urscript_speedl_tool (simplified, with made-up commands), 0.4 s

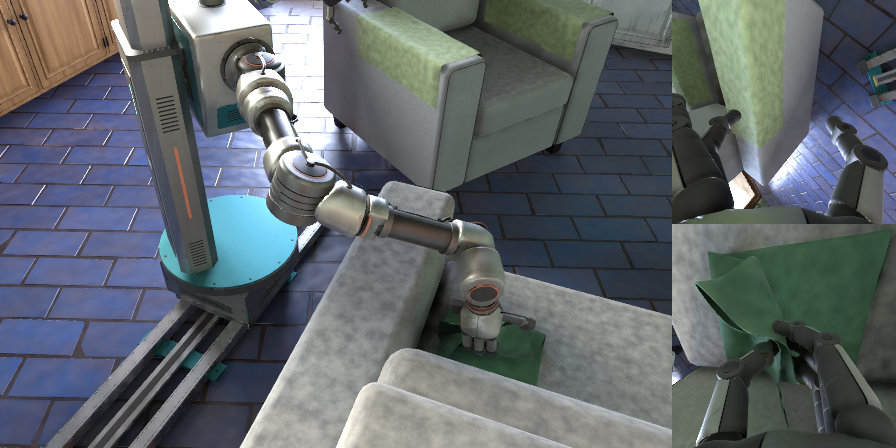R 302 939 708, 22 97 13, -36 21 -91, 2, tips 0 -11 145, 23 -3 143, 0 8 148, -23 1 146. L 53 723 1854, 51 82 27, -73 57 -37, 100, tips 0 60 145, 23 -102 129, 0 -58 147, -23 -102 129. Base. Camera 1476, 0 66 75, 100 0 0

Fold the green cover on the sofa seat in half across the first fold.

right: speedl(in_tool([0.000, 0.000, 0.000, 0.00, 0.00, 0.00]), a=5)
right: rq_move(255)
right: set_thumb([0.000, 0.000, 0.000])
right: set_index([0.000, 0.000, 0.000])
right: set_middle([0.000, 0.000, 0.000])
right: set_ring([0.000, 0.000, 0.000])
left: speedl(in_tool([0.000, 0.000, 0.000, 0.00, 0.00, 0.00]), a=5)
left: rq_move(52)
left: set_thumb([0.000, 0.000, 0.000])
left: set_index([0.000, 0.000, 0.000])
left: set_middle([0.000, 0.000, 0.000])
left: set_ring([0.000, 0.000, 0.000])
set_base([0.000, 0.000, 0.000])
